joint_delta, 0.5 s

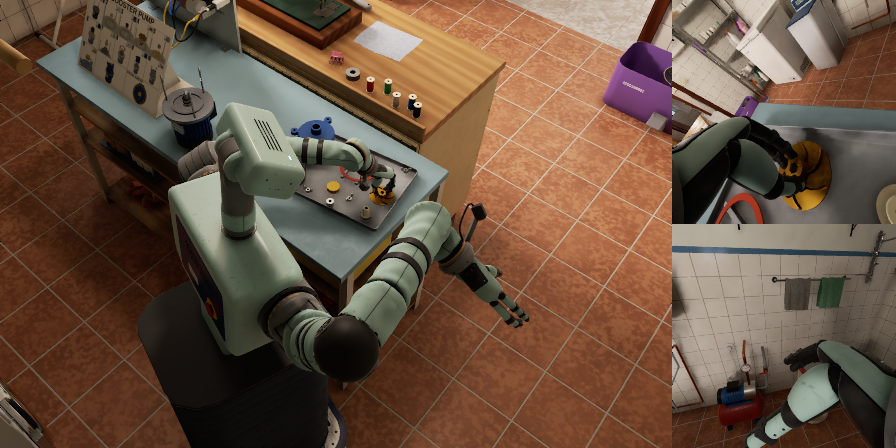R joints 24 147 7 130 -119 105 -50, 368 -394 480, 68 -20 -71, -26 -96 1, 81, tips 13 -10 103, 18 89 104, 3 90 105. L joints 37 46 -38 92 53 -70 55, 553 240 25, -1 0 -100, -99 13 1, 18, tips 12 -20 105, 20 -51 106, 5 -50 106. Torso joints 270. Base. Camera -208 -745 1438, 32 53 -79, 86 -51 1

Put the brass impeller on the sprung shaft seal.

R497501502498501500500500i500500500 L496497498496490509498482t502482495i498509497m500508497 B500500500
